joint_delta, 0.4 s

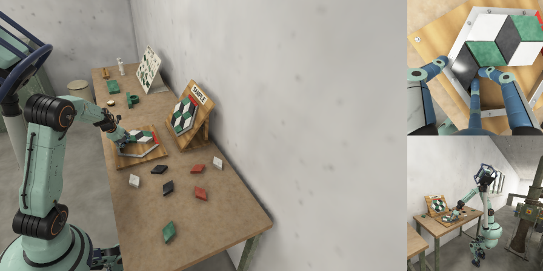R joints -59 15 113 -33 27 144, 283 437 40, 28 28 -92, 52 -85 -10, 46, tips 0 -62 147, 13 8 147, -14 8 147. Torso joints 151. Base. Camera 278 -595 871, 33 70 -63, 91 -41 3

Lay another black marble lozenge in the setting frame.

R494478483534536465499t500499500i500500500m500500500 B500500500
